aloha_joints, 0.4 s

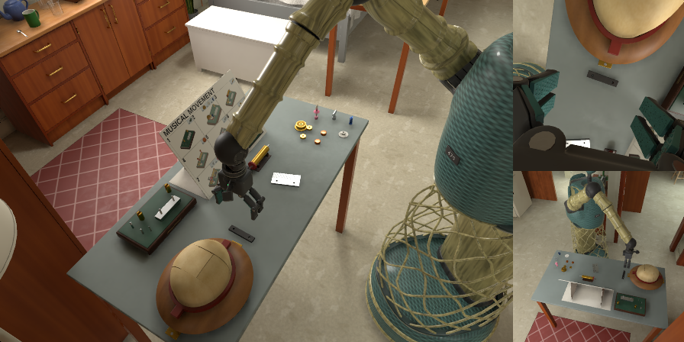R joints 134 -3 16 90 -14 -44 -24, 815 -52 975, 2 1 -100, 73 -68 1, 110. Torso joints 635. Camera 841 638 1838, -9 -68 -72, -98 20 -7
[2.337, -0.045, 0.283, 1.570, -0.246, -0.775, -0.422, 0.98, 0.635]

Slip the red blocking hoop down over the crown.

[2.376, -0.029, 0.283, 1.607, -0.245, -0.792, -0.427, 1.00, 0.635]
